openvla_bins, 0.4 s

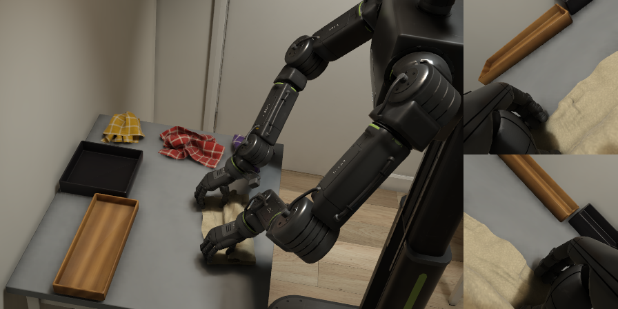R -53 136 1567, -12 80 58, -99 -3 -16, 36, tips 12 15 105, 18 64 105, 3 63 105, -11 64 102, -23 66 91. L -32 242 1439, -14 73 66, 99 4 17, 35, tips 13 -16 104, 18 -63 105, 3 -63 105, -11 -64 102, -23 -65 92. Base. Camera 1111, 11 -77 -63

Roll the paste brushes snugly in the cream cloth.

129 128 128 128 128 128 114 128 128 128 128 128 128 128 128 128 128 128 128 128 128 128 133 128 128 128 128 128 111 128 128 128 128 128 128 128 128 128 128 128 128 128 128 128 128 128 128
